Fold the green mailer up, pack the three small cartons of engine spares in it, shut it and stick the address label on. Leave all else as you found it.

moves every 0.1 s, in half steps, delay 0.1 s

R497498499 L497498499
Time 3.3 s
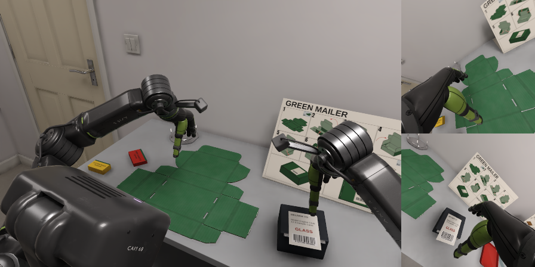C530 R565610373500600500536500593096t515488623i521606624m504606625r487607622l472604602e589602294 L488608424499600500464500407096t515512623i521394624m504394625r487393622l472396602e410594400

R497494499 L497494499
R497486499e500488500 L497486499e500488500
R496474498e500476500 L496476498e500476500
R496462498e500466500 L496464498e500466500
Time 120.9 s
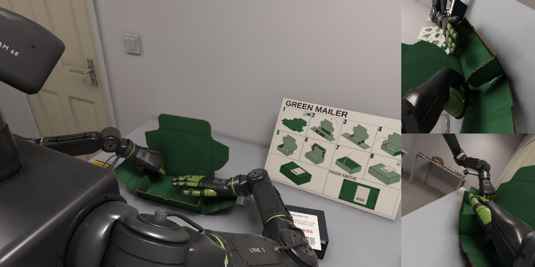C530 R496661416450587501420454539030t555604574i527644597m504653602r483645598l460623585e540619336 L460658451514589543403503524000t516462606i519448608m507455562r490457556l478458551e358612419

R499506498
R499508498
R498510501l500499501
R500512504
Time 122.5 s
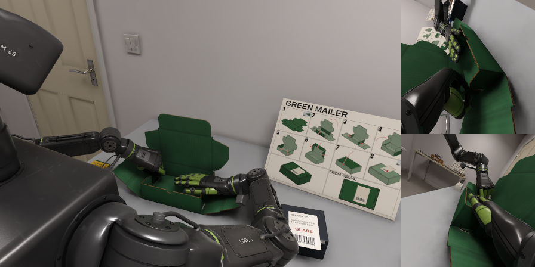C530 R497666424451587503420454538030t556604574i527644597m504653602r483645598l460623585e534620345 L460658451514589543403503524000t516462606i519448608m507455562r490457556l478458551e358612419

hold
R500514500 Lt505477482i504520487
R499518498
hold
R501520497t498501501
R501522497
Rt498500501
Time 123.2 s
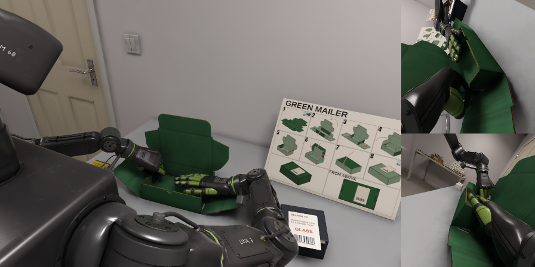C530 R497666424451587504420454538030t558603574i527644597m504653602r483645598l460623585e534620345 L459658451514589543403503524000t516462606i519448608m507455562r490457556l478458551e358612419

Rt497501501
Rt492502501
Rt497501501
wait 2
Rt501499501 L501500502500500500500
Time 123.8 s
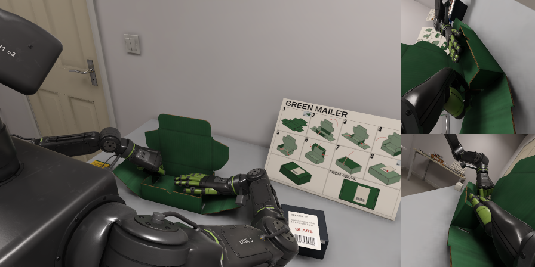C530 R497666424451587504420454538029t554605574i527644597m504653602r483645598l460623585e534620345 L459658451514589543403503524000t516462606i519448608m507455562r490457556l478458551e358612419

Rt501499501
hold
Rt501499501
L500500500500500500500
hold
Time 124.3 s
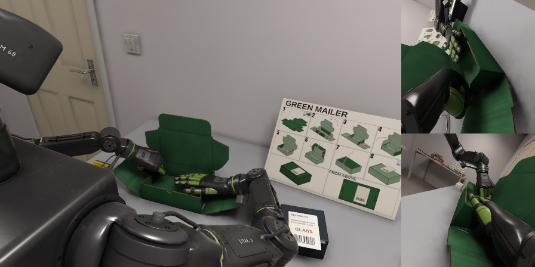C530 R497666424451587504420454538029t555604574i527644597m504653602r483645598l460623585e534620345 L460657451515589543403504525000t517461606i519448609m507455562r490457556l478458551e358612419

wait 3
Lt502487491i502511493
Lt501500500i500501500
Lt500502500i500498500
Lt500504500i499496500
Rt501499501 Lt500510499i499488499m500501503r500501502l500501501
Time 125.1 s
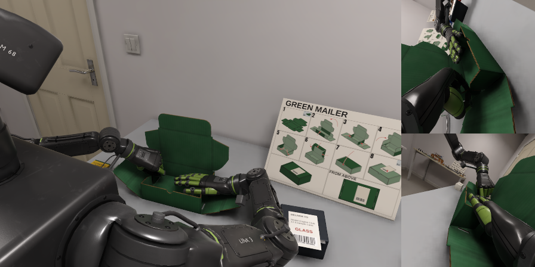C530 R497666425451587504420454538030t555604574i527644597m504653602r483645598l460623585e534620345 L460657451515589543403504525000t517463607i519448609m507455562r490457556l478458551e358612419

Lt501509500i499489499m500501506r500503503l501502505
L503498501t501503500i499493499r500502506l500501503
Rt500499501 Li500499500m500500506r500501504l501502506
L500488496499498503500i500501500m500500506
